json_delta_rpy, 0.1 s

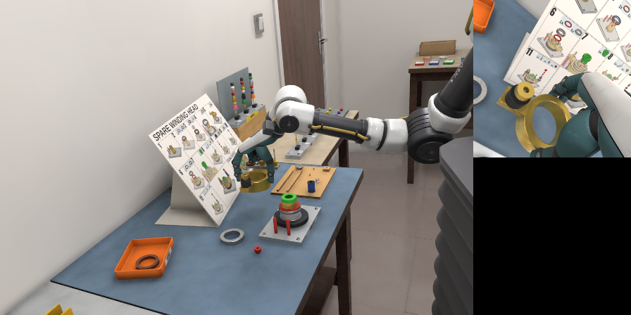R 505 -407 117, 1 0 -100, 96 -29 1, 72, tips 15 4 125, 24 91 126, 6 91 125, -10 43 56, -22 42 51. Base. Camera 344 560 567, 19 -91 -37, -98 -15 -13

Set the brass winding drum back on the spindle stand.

{"arm": {"position": {"x": -16.3, "y": 9.6, "z": 0.1}, "grip": 0.59}}
